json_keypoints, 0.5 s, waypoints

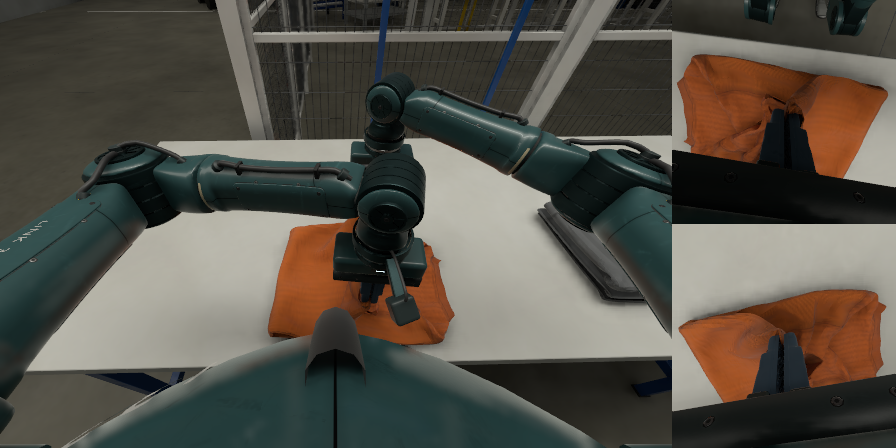R 523 -83 959, 1 1 -100, -8 -100 -1, 3. L 299 -54 960, 0 0 -100, 9 100 0, 3. Base. Head 0 48. Camera 108 -1 1337, 67 0 -74, 0 -100 0
{"right": {"points": [521.8, -84.4, 1078.7, 523.8, -71.2, 958.9, 522.0, -94.3, 958.5]}, "left": {"points": [298.9, -54.7, 1080.1, 299.9, -42.8, 960.2, 297.8, -65.5, 960.0]}, "base": [0.0, 0.0, 0.000], "head": [-0.002, 0.839]}

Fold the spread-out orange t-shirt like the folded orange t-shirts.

{"right": {"points": [521.8, -83.8, 1078.9, 523.6, -72.3, 959.0, 522.0, -92.2, 958.7]}, "left": {"points": [298.8, -54.2, 1080.2, 299.7, -43.7, 960.3, 297.9, -63.6, 960.2]}, "base": [-1.5, -29.4, 0.000]}
